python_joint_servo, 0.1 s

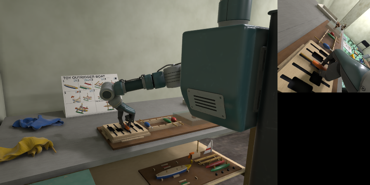R joints 76 -3 -97 53 64 -109 150, 586 20 55, 1 0 -100, -6 -100 0, 5, tips 16 31 124, 16 58 126, 7 44 67, -10 42 59, -22 41 54. Torso joints 708. Base. Camera -253 473 422, 83 -52 -20, -53 -85 1
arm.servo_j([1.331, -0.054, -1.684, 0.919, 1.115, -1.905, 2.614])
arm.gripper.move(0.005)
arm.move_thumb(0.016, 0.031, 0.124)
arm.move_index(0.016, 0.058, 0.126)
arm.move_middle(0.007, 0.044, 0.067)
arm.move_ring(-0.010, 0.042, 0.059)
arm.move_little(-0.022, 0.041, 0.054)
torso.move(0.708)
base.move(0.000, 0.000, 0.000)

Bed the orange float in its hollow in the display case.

arm.gripper.move(0.003)
arm.move_thumb(0.016, 0.030, 0.124)
arm.move_index(0.016, 0.057, 0.126)
arm.move_ring(-0.011, 0.042, 0.059)
arm.move_little(-0.021, 0.041, 0.053)
